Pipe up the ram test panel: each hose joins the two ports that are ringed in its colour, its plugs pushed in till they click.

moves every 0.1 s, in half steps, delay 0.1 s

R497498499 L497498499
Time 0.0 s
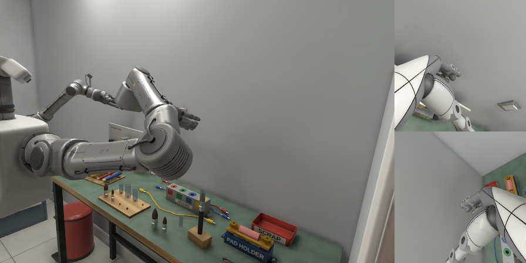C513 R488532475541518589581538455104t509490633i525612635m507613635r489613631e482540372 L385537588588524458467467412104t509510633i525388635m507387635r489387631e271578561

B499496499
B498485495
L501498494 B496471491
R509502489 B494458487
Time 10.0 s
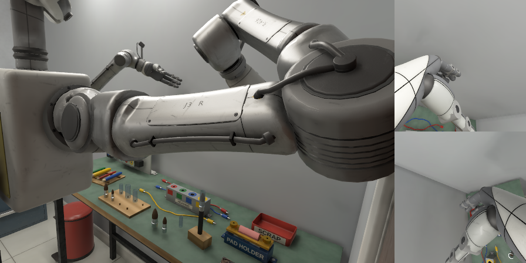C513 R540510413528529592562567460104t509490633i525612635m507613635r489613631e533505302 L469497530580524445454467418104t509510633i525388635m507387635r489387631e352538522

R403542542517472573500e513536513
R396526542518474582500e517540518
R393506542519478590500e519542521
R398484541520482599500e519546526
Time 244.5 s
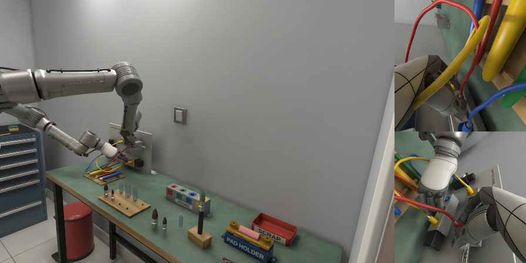C513 R412599572528591529427500569001t518539622i519563623m507549568r489547560e431503470 L393627580545566560420499561010t517468622i518430624m507453580r489456571e269564570

Rt500529484i507470477 Lt501494500i501505500
Rt500529484 L499498498t501495500i500505500
Rt500529484 Lt501495500i500505500
Rt500529484 Lt500498500i500505500
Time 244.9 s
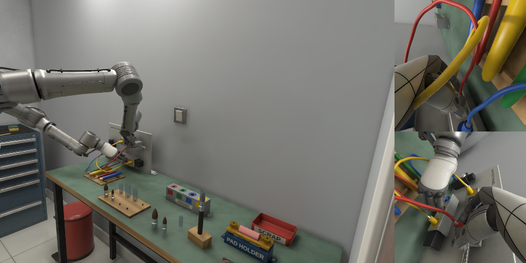C513 R412599572528591529427500569001t518539622i519563623m507549568r489547560e431503470 L393627580545566560420500560001t518462623i519437624m507453580r489456571e269564570

Rt500529484 Li500501499
Rt500529484 Lt502486494i503513493m500500498r500500499
Rt500529484 Lt503473487i505524484m500500496r500500497
Rt500529484 Lt505465480i507532476
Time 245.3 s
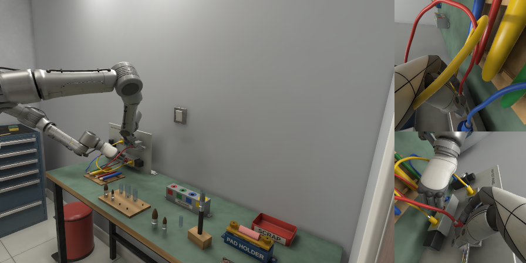C513 R412599572528591529427500569001t518539622i519563623m507549568r489547560e431503470 L393627580545566560420500560000t518461623i520438624m507453579r489456570e269564570

Rt500529485 Lt505465480m500500497r500500497
Rt500529485 Lt505465480m500500497r500500497
Rt500529484 Lt505466480m500500497r500500497
Rt500529484 Lt505466480m500500497r500499497
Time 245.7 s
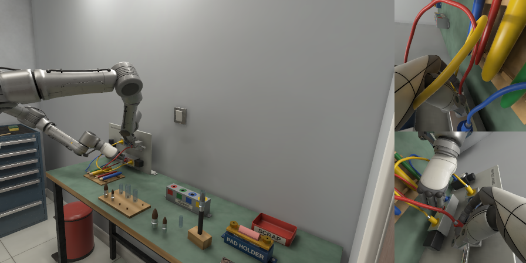C513 R412599572528591529427500569001t518539622i519563623m507549568r489547560e431503470 L393627580545566560420500560000t518460623i519437624m507452574r489456566e269564570

Rt500529484 Lt505465480m500500497r500499497
Rt500529484 Lt505465480m500500497r500499497
Rt500529484 L499496498500500500500t505465480m500500497r500499497
Rt500529484 L499496498498500501500t505465479m500500497
Rt500529484 L499496498497500502500t505465479m500499498r500499498
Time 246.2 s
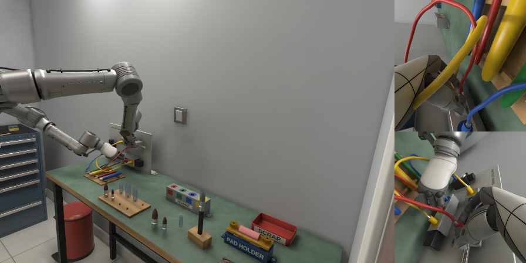C513 R412599572528591529427500569001t518539622i519563623m507549568r489547560e431503470 L393627580545567560420500560000t518460623i519437625m507452570r489455562e269564570

Rt500529484 L502496499t505465479
Rt500529484 L503496501t505465479m500499499
Rt500529484 L504496502500500500500t505465479
Rt500529484 L506498506t505465479
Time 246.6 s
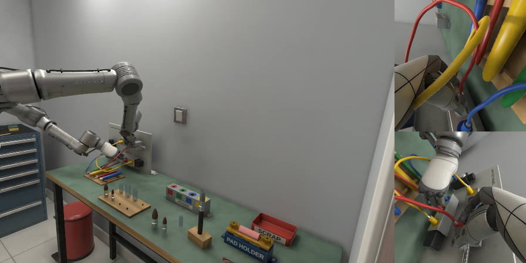C513 R412599572528591529427500569001t518539622i519563623m507549568r489547560e431503470 L393627580544568559420500560000t518460623i519437625m507451568r489454560e269562571

Rt500529484 L509498511t505465479
Rt500529484 L512498514t505466480
Rt500529484 L513494516t503472485i505525483
Rt500529484 L514494517t503472485
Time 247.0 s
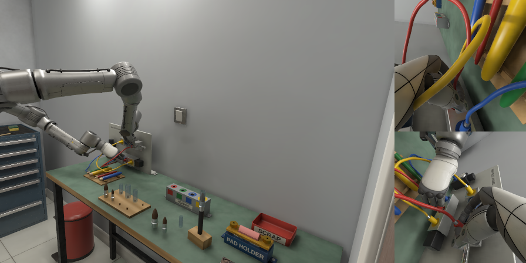C513 R412599572528591529428500569001t518539622i519563623m507549568r489547560e431503470 L393628580544568558420500560000t519453619i520445620m507451567r489454560e270562571

Rt500529484 Lt499505503i499496504m500502513r500503511
Rt500529484 L513492516t499501503i499499504
Rt499529484 Li499500503
Rt499529484 Lt500501500r500500503
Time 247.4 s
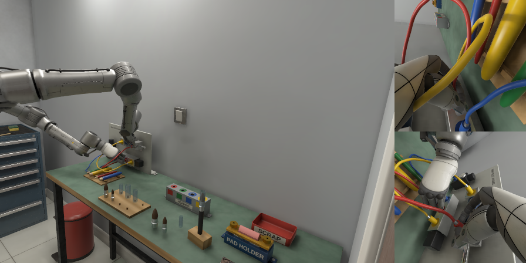C513 R412599572528591529428500569001t518539622i519563623m507549568r489547560e431503470 L394628580545568558421500561000t518458622i521446620m507454578r489457568e271563570

Rt499529484 Lt501494497i500499501
Rt499529484 L507492514t502480491i502510494m500500497r500499498
Rt499529484 L504494509t504469484i504519486r500500497
Rt499529484 L501496502t504470484
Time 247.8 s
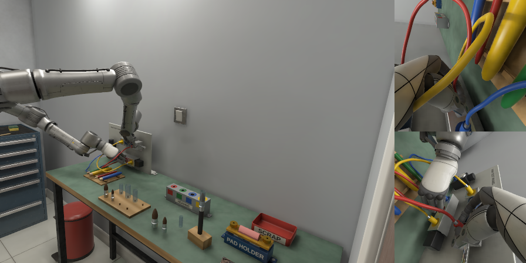C513 R412599572528591529428500569001t518539622i519563623m507549568r489547560e431503470 L394628580544568558421500561000t518459622i521448620m507453580r489456571e271563570

Rt499529484 L499498498t502483492i502509494m499500500r500501500
Rt499529484 L499498496t499502499i499492501m500500502r500500502
Rt498526487i506472480 Lt498512501i498484503r500500503
Rt497521491i505476485m500500499r500500499 Lm500500502
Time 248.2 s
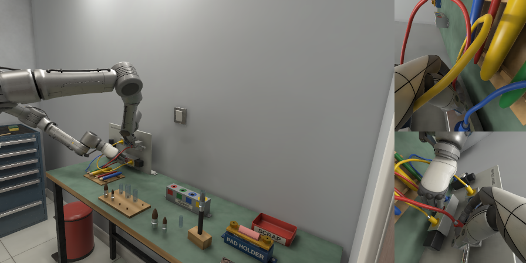C513 R412599572528591529427500569001t518539622i519563623m507549568r489547560e431503470 L394628580544568559420500560000t519457621i520445620m507453578r489457569e270563570

Rt497520491 Lt498510501
Rt497523489i505474483r500499500 L498498497i499496501
Rt498527487i506472480 Li499497501
Rt499530484i506470477m500500501 Li499497501
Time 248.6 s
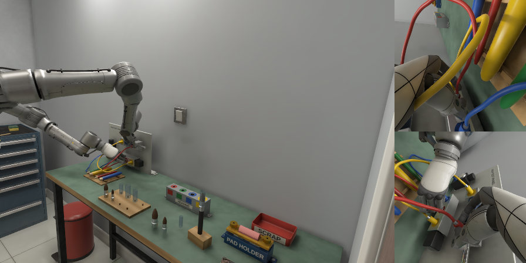C513 R412599572528591529427500569001t518538622i519562623m507549567r489547559e431503470 L394628580544568559420500560008t517467622i519432623m507453580r489457571e270563570

Rt499529484i506470477r500500501 Lt499504501
Rt499529484 Li499497501
Rt499529485
Rt499529485i506470478 Li499497500
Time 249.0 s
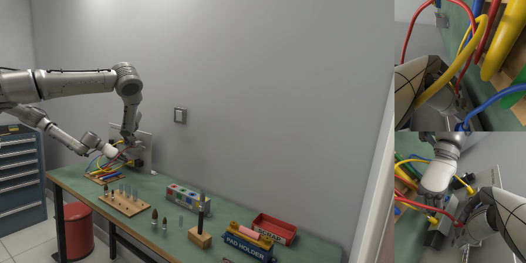C513 R412599572528591529428500569001t518539621i520563623m507549568r489547560e431503469 L394628580544568558420500560009t517467622i518431624m507453580r489457571e270563570

Rt499529485
Rt499529485 Lt499504500
Rt499529485
Rt499529485 L500494500497498499500
Rt499529485 L501492502494496499500
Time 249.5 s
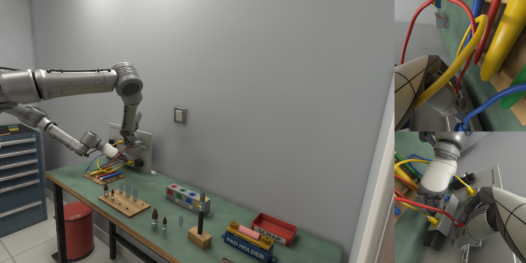C513 R412599572528591529428500569001t518539621i519563623m507549568r489547560e431503470 L394628580544568558420500560010t517468622i518431623m507453580r489457571e270563570

Rt499529485 L503488505492496498500t499504501
Rt499529485 L504486507492496498500
Rt499529485 L504488507494496499500
Rt499529485 L502494503494496499500i500502500
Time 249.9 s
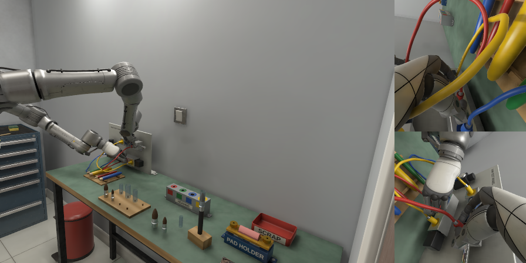C513 R412599572528591529427500569001t518539621i519563623m507549568r489547560e431503470 L395626581543571556419504558013t516470623i518428624m507453580r489457571e271562571

Rt499529485 L501496502497498499500t500501500
Rt499529485
Rt499529485 Lt500499500
Rt499529485
Rt499529485 Lt500499500
Rt499529485 L499500498t500498500
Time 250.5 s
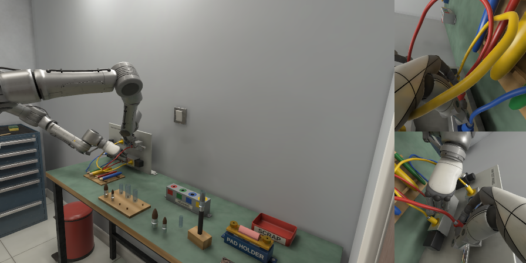C513 R412599572528591529428500569001t518539621i519563623m507549568r489547560e431503470 L395626582543572555418505556013t516470623i518430624m507453580r489457571e271562571

Rt499529485 Lt501497500i501503500
Rt499529485 Lt501494500i501505500
Rt499529485 Lt501494500i501505500
Rt499529485 Lt501494500i500505500
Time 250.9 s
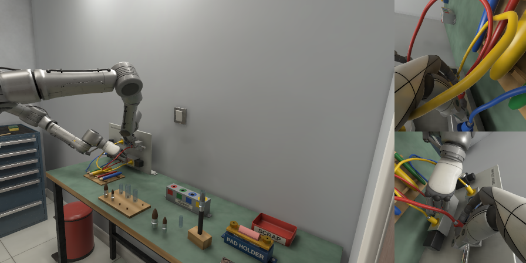C513 R412599572528591529428500569001t518539621i519563623m507549568r489547560e431503470 L395626582542572555418505556008t517467623i519432624m507453580r489457571e271562571

Rt499529485 Lt501494500i500505500
Rt499529485 Lt500496498i500504498
Rt499529485 Lt502484493i503516491m500500498r500500498
Rt498529485 Lt503472486i506526482m500500496r500500497
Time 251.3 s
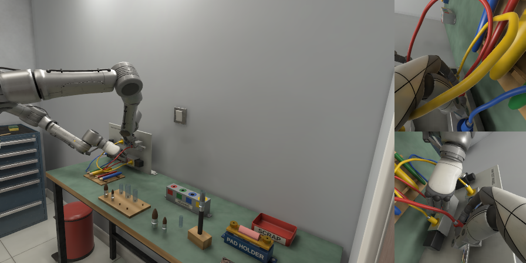C513 R412599572528591529427500569001t518539621i519563623m507549568r489547560e431503470 L395626582543572555418505557002t517463623i518435625m507453580r489457571e271562571

Rt498529485 Lt504467482i507530478r500500497
Rt498529485 Lt504467482i507529479m500500497r500500497
Rt498529485 Lt504467482m500500497r500500497
Rt498529485 Lt504467482i507530479m500500497r500500497
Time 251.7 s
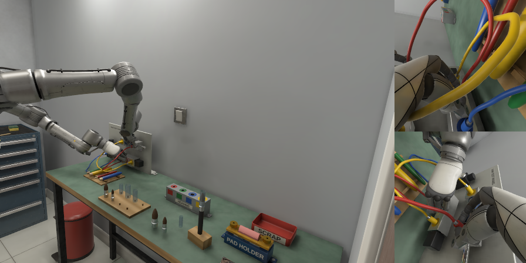C513 R412599572528591529428500569001t518538621i519562623m507549568r489547560e431503470 L395626582543572555418505556000t518462622i519437623m507453576r489457568e271562571

Rt498529485 Lt504467482m500500497r500499497
Rt498529485 Lt504467482m500500497r500499497
Rt498529485 L499498496502502499500t504467482m500500497r500499497
Rt498529485 Lt504467482m500500497r500499497
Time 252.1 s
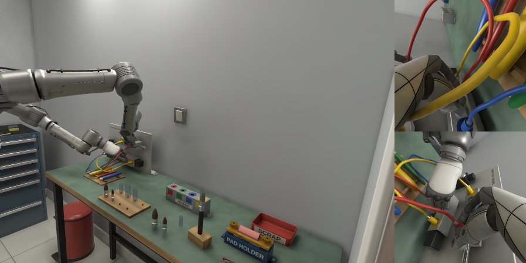C513 R412599572528591529428500569001t518538621i519563623m507549568r489547560e431503470 L395626582543572555418505557000t518461622i519437623m507453571r489456563e271562571

Rt498529485 L499498498503500498500t504467482m500499497
Rt498529485 L500498500t504467482r500499498
Rt498529485 L501498502t504467482m500499499r500498499
Rt498529485i506470477 L503498505502502499500t504467482m500499499
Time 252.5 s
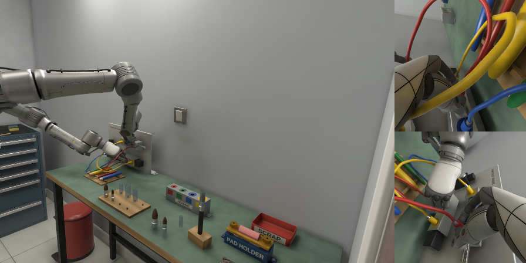C513 R412599572528591529428500569001t518539621i519563623m507549568r489547560e431503470 L395626582543570556418505557001t518461622i519437623m507452568r489454560e270563570

Rt498529485 L508500509t504467482
Rt498529485 L509500511t504467482
Rt498529485 L511498512t504467482
Rt498529485 Lt504467482
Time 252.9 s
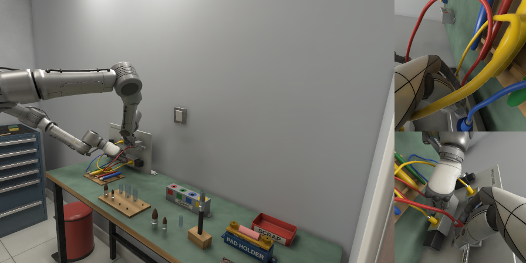C513 R412599572528591529428500569001t518539621i520563623m507549568r489547560e431503470 L395627583544570556418505557002t518462622i519437623m507451567r489453560e271564570

Rt498529485 Lt504467482
Rt498529485 L508498512500500500500t504467482
Rt498529485 Lt504467483
Rt498529485 Lt504467483
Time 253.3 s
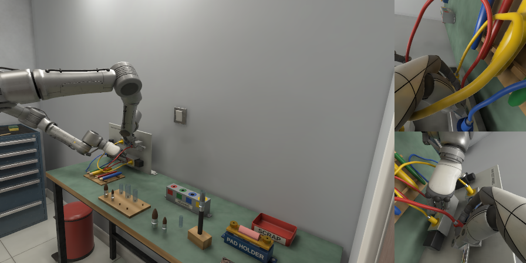C513 R412599572528591529428500569001t518539621i520563623m507549568r489547560e431503470 L395627583544570557418506557002t518462622i519437623m507451567r489453560e271564570

Rt498529485 Lt504467483
Rt498529485 Lt504467482
Rt498529485 Lt504467482
Rt498529485 Lt504467483
Rt498529485 L508500509t504467483
Rt498529485 L509502511t504467483
Rt498529485 L509502511503500505500t504467483
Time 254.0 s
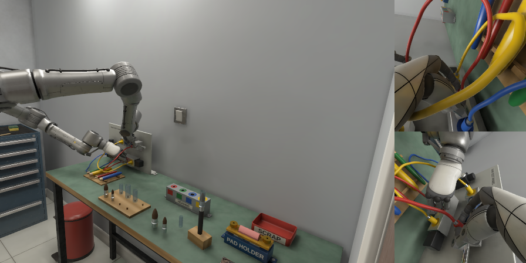C513 R412599572528591529428500569001t518539621i520563623m507549568r489547560e431503470 L396627583544569557418506557002t518462622i519437623m507451567r489453560e271565570

Rt498529485 L509500511511500517500t504466482
Rt498529485 L511500509519500526500t504466482
Rt498529485 L511500509522500529500t504466482e573416519
Rt498529485 L509500511513500520500t504466482
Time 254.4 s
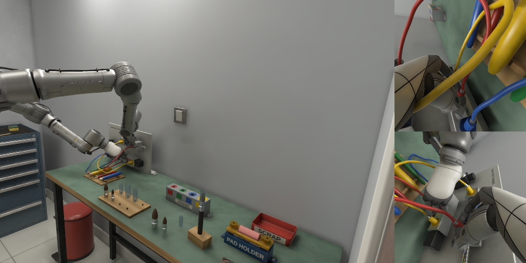C513 R412599572528591529428500569001t518539621i520563623m507549568r489547560e431503470 L396627583536568563418491557002t518462622i519437622m507451567r489453560e276558572

Rt498529485 L508500512497500499500t504466482
Rt498529485 L504500509486500483500t504466482
Rt498529485 L504500509482500476500t504466482
Rt498529485 L504500509482500476500t504466482
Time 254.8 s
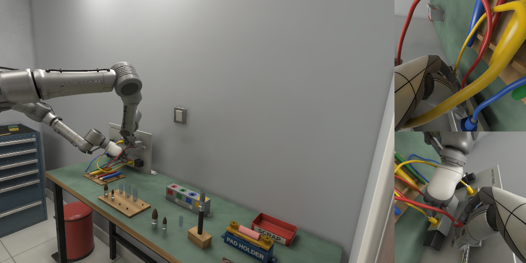C513 R412599572528591529428500569001t518539621i520562623m507549568r489547560e431503470 L396627584538569561418495557002t518462622i519437622m507451567r489453560e278555573

Rt498529485 L504500509482500476500t504466482
Rt498529485 L504502507489500483500t504466482
Rt498529485 L506502506503500501500t504466482
Rt498529485 L508502504513500516500t504466482
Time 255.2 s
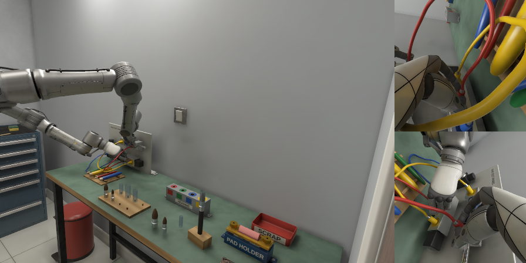C513 R412599572528591529428500569001t518539621i520563623m507549568r489547560e431503470 L396627584546570555418510557002t518462622i519437622m507451567r489453560e270566569

Rt498529485 L508502504517500522500t504466482
Rt498529485 L508500504519502526500t504466482
Rt498529485 L508500504518502527500t504466482
Rt498529485 L506500506511500517500t504466482
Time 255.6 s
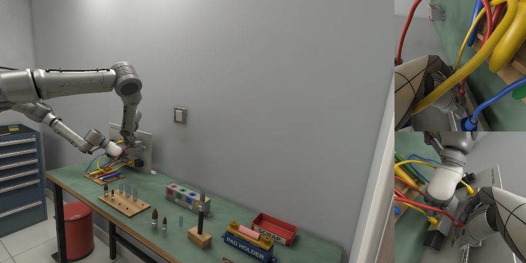C513 R412599572528591529428500569001t518539621i520563623m507549568r489547560e431503470 L396627584536569563418490557002t518462622i519437622m507451567r489453560e278556573

Rt498529485 L504500507498500497500t504466482
Rt498529485 L503500508485500481500t504466482
Rt498529485 L503500508481500474500t504466482
Rt498529485 L504502509484498479500t504466482
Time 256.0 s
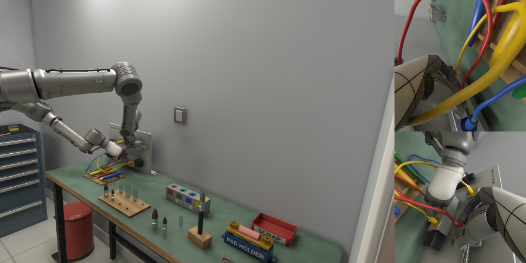C513 R412599572528591529428500569001t518539621i520562623m507549568r489547560e431503470 L396627584539570560418496558002t518462622i519438622m507451567r489453560e278555573

Rt498529485 L507502510492498488500t504466482
Rt498529485 L509502511t504466482
Rt498529485 Lt504466482
Rt498529485 Lt504466482
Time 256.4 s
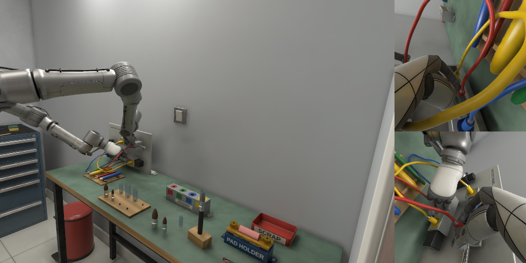C513 R412599572528591529428500569001t518539621i520563623m507549568r489547560e431503470 L396627584543570557418505557002t518463622i519438622m507451567r489453560e273562570

Rt498529485 Lt504466482
Rt498529485 Lt504466482
Rt498529485 L507502510t504466483i506529481
Rt498529485 L504500507t504466483
Rt498529485 L501500502t504466482
R499498496t498529485 L499498498t504466482
Rt498517493i503481489 L497498495t502480492i503518491
Rt500502499i500498499 Lt500498499i500502499
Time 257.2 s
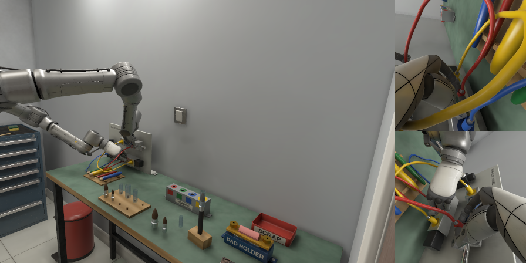C513 R412599572528591529428500569001t518539621i520563623m507549568r489547560e431503470 L396627584543570557418505557002t518462622i519437623m507451567r489453560e272563570

Rt500499500i500501500 Lt500501500i500500499
Li500499500
R501500497t500499500 Lt500501500i500499500
Rt500499500i500500499 Li500499500
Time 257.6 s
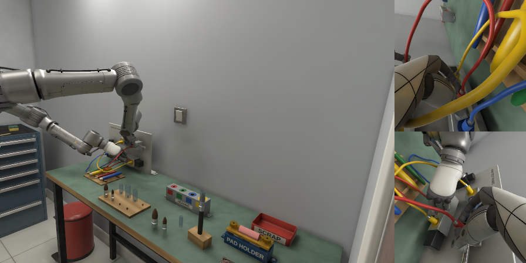C513 R412599572528591529428500569004t518537621i519565624m507549568r489547560e431503469 L396626584543570557418505557004t517464623i519436623m507451567r489453560e272563570

Rt499495500i499503499 Lt500504499i500496499
Rt499496500 Lt500505499
Rt500498500 Lt499505499i500498500
Lt499505500
hold
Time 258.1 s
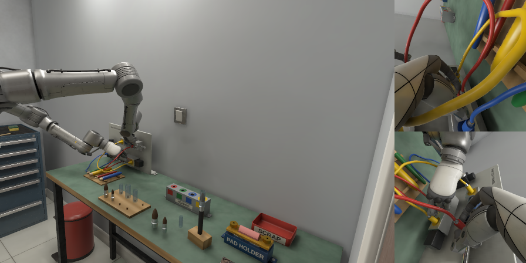C513 R413600572528591529428500569010t517533621i519568623m507549568r489547560e431503469 L396627583543570557418505557008t517466622i519432622m507451567r489453560e272563570

Ri501499500 Lt499505500
Ri500500501m500499502r500499502
R496496498t500499501i500501501m500499506r500498505 L496498501
R495492496r500499505 L492492498t499505500
R494484492m500499507r500499506 L489484495t499505500
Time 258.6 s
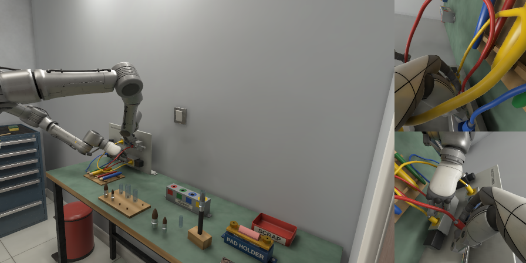C513 R412599572528591529428500569009t517533622i519569624m507548572r489545564e431503469 L396626583544570557418505557009t517467621i519433622m507451567r489453560e272563570

R500476481t499497500i499503500m500499505r500499505 L491472489t499507500i499497500m500501505r500502504
R512472463m500499505r500499505 L492458481t499505501i499496501m500502508r500503507
R528472448 L495448474t500500501m500501509r500503507
R538472439 L499440469t500497501m500500507r500501506e506452520
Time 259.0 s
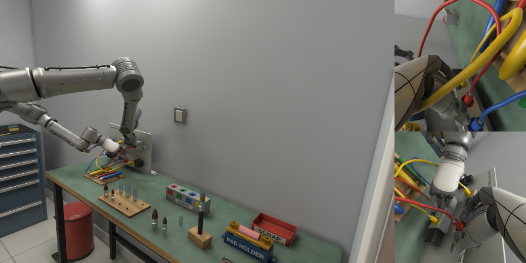C513 R414594567528591530428500569013t516530622i518572624m507547579r489544570e433499465 L394620581544570557418505557016t516474622i518430623m507453574r489456565e270559572

R541472435m500500501 L496432469r500500504
R529470435 L492422467m500500503
R517468438 L485412462r500500502
R507468438 L481406460
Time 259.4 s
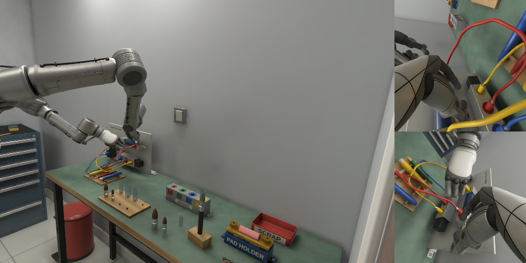C513 R422588553528591530428500569013t516530622i518572624m507547580r489544571e439493452 L394605574544569557418505557014t516471623i518429623m507453580r489456570e269548577

R499468436 L476410456
R487472434 L469420449
R471478431 L457438439
R453482426 L448456429e480472506
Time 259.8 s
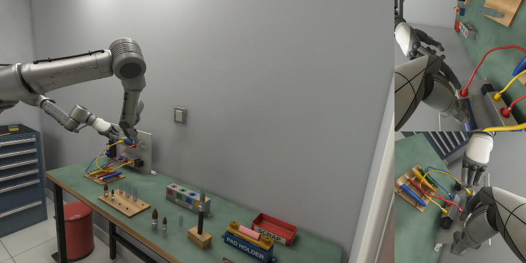C513 R421582540528591530428500569013t516530622i518572624m507547580r489544571e441487439 L388587564544570557418505557014t516471623i518429623m507453580r489456572e266535580

R449486431 L448472432
R457490447 L459482448
R472494468 L475490466
R487498487 L489496488
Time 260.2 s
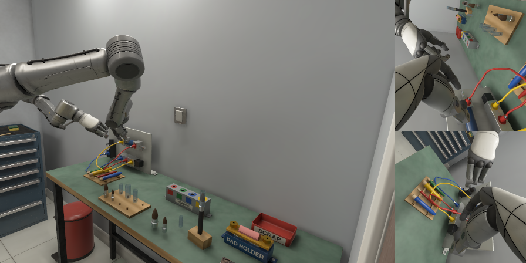C513 R412579526528591530428500569013t516530622i518572624m507547580r489544571e444487426 L378581551544569557418505557014t516471623i518429623m507453580r489456572e262531581

R496500498
hold
L498498497
hold
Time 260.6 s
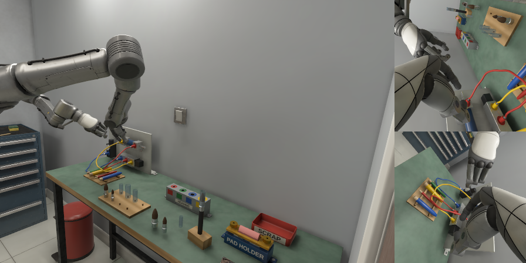C513 R411579526528591529428500569013t516530622i518572624m507547580r489544571e444487425 L378581550544570557418505557014t516471623i518429623m507453580r489456572e262531581

hold
R496498498
hold
R497498499
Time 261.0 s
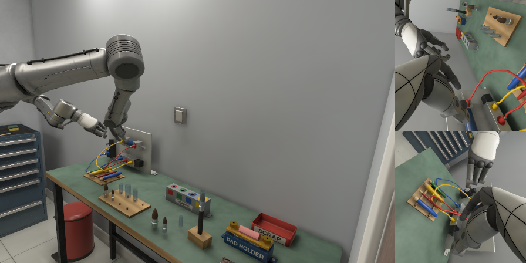C513 R411579526528591530428500569013t516530622i518572624m507547580r489544571e444487425 L378581550544570557418505557014t516471623i518429623m507453580r489456572e262531581

hold
hold
hold
hold
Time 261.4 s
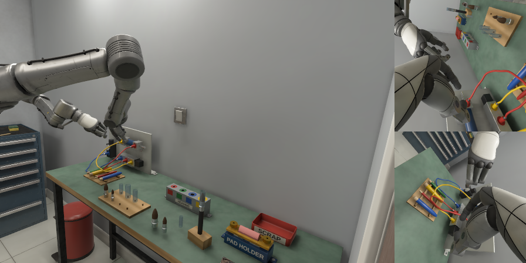C513 R411579526528591529428500569013t516530622i518572624m507547580r489544571e444487425 L378581550544570557418505557014t516471623i518429623m507453580r489456572e262531581

hold
hold
hold
hold
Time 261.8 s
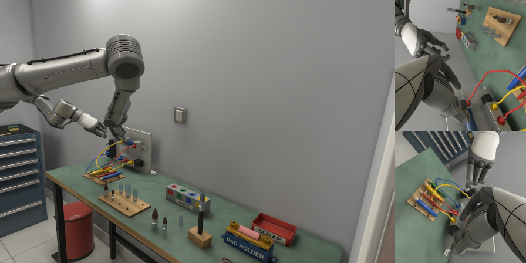C513 R411579526528591529428500569013t516530622i518572624m507547580r489544571e444487425 L378581550544570557418505557014t516471623i518429623m507453580r489456572e262531581

done
